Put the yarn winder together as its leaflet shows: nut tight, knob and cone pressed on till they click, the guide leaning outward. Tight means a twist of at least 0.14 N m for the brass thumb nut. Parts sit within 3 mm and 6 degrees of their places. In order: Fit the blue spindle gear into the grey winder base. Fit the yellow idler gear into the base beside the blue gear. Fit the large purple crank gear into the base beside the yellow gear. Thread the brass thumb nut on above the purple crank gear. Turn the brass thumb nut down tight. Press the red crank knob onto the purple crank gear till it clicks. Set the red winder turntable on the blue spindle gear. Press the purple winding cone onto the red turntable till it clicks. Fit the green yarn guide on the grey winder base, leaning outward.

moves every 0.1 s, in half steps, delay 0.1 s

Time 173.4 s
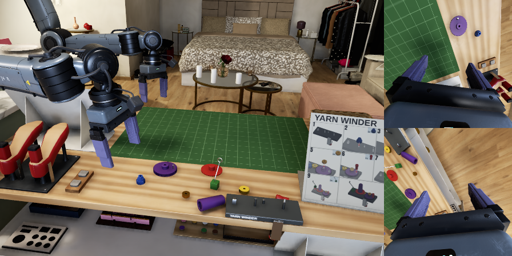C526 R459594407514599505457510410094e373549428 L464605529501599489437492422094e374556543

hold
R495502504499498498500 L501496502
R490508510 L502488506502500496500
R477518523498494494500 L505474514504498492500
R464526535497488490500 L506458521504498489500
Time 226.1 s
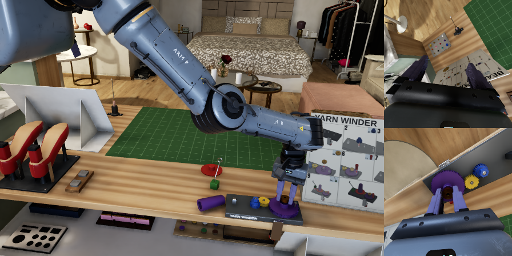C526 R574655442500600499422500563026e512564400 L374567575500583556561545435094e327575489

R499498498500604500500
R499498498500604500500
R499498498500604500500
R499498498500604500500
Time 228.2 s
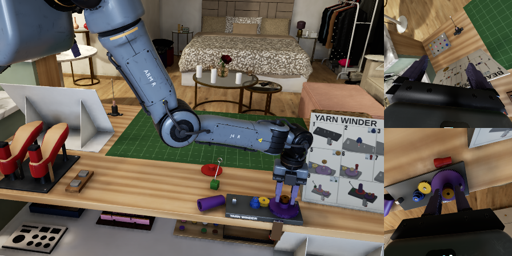C526 R574655441500600500597500474034e491577414 L374567575500583556561545435094e327575489

R501500502500410500500e515496476
R500500497500396500500
R500498497500394500500
R500500500501394502500
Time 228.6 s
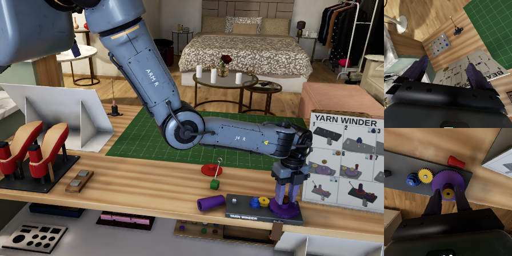C526 R574655441500600499588500547034e494576409 L374567575500583556561545435094e327575489

R501500502501396502500
R503498500500398500500
R500500500500396500500e537478479
R499500498500396503500
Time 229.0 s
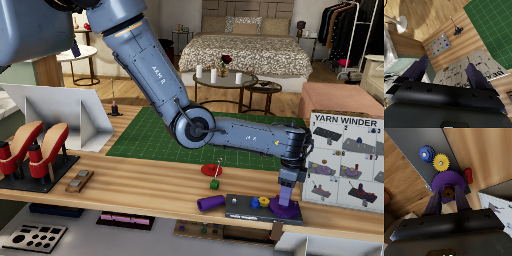C526 R574655442500600499527501596034e501572404 L374567575500583556561545435094e327574489

R502500499500396503500
R501500502501396502500
R500498500501396502500
R500498500501396502500
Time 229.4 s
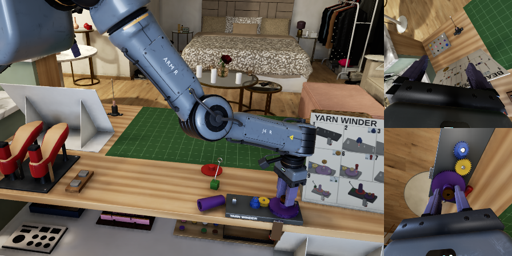C526 R574655442500600499448501586034e509567401 L374567575500583556561545435094e327574489

R500500500500398500500
R500500500500398500500
R500500500498396501500
R501498502498396501500
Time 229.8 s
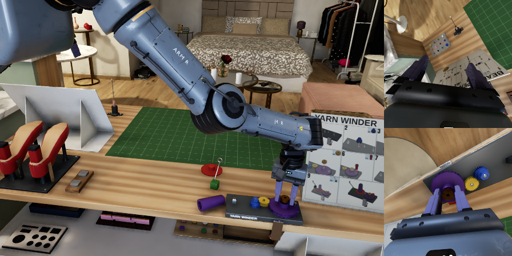C526 R574655442501600499403501522034e515561399 L374567575500583556561545435094e327574489

R500500500500396503500
R499500498501396502500
R500498500500396500500
R500500500500394500500
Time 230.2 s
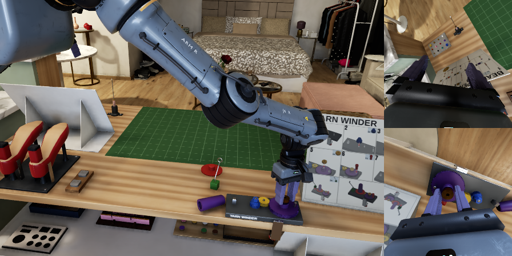C526 R574655441501600499416500445034e520556398 L374567575500583556561545435094e327574489

R501500502501394502500
R500500500500396500500
R500500500500404500500
R500500500498442501500
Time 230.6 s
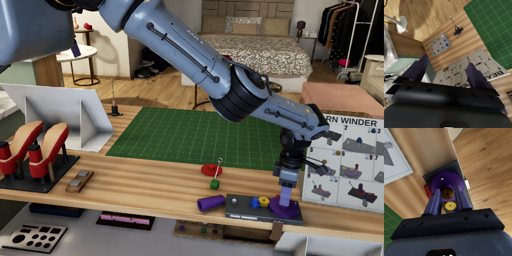C526 R574655441501600500480500402034e523552398 L374567575500583556561545435094e327574489

R501498502500480500500
hold
R500500497500502500466
hold
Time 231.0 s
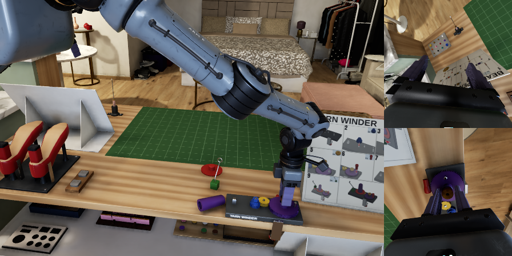C526 R574655441501600499489500401034e524551398 L374567575500583556561545435094e327574489

hold
hold
hold
hold
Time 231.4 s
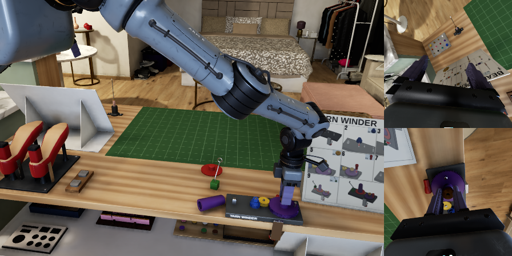C526 R574655442501600500488500401026e524551398 L374567575500583557562545435094e327574489

R499502498500506500500
R499502498500544500500e490514500
R499500498500584500500
R499500498500600500500
